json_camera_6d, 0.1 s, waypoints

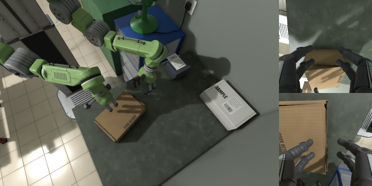R -166 54 712, 2 42 91, -76 -59 28, 55, tips 18 -36 147, 18 36 146, -18 36 147, -18 -36 147. L 16 -26 782, -22 60 77, 76 60 -25, 56, tips 18 36 147, 18 -36 147, -18 -35 147, -18 36 147. Base. Camera 799, 2 -42 -91
{"right": {"position": [-0.166, 0.054, 0.712], "rotation": [-0.650, 0.695, -0.306, -0.759, -0.587, 0.281], "gripper": 0.055, "thumb": [0.018, -0.036, 0.147], "index": [0.018, 0.036, 0.146], "middle": [-0.018, 0.036, 0.147], "ring": [-0.018, -0.036, 0.147]}, "left": {"position": [0.016, -0.026, 0.782], "rotation": [0.618, -0.530, 0.581, 0.757, 0.602, -0.254], "gripper": 0.056, "thumb": [0.018, 0.036, 0.147], "index": [0.018, -0.036, 0.147], "middle": [-0.018, -0.035, 0.147], "ring": [-0.018, 0.036, 0.147]}, "base": [0.000, 0.000, 0.000]}

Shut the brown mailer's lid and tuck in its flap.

{"right": {"position": [-0.161, 0.052, 0.746], "rotation": [-0.652, 0.692, -0.310, -0.758, -0.591, 0.276], "gripper": 0.055, "thumb": [0.018, -0.037, 0.147], "index": [0.018, 0.035, 0.146], "middle": [-0.018, 0.036, 0.147], "ring": [-0.018, -0.037, 0.147]}, "left": {"position": [0.017, -0.025, 0.783], "rotation": [0.618, -0.530, 0.582, 0.756, 0.602, -0.255], "gripper": 0.056, "thumb": [0.018, 0.036, 0.147], "index": [0.018, -0.036, 0.147], "middle": [-0.018, -0.035, 0.147], "ring": [-0.018, 0.035, 0.147]}, "base": [0.000, 0.001, 0.000]}
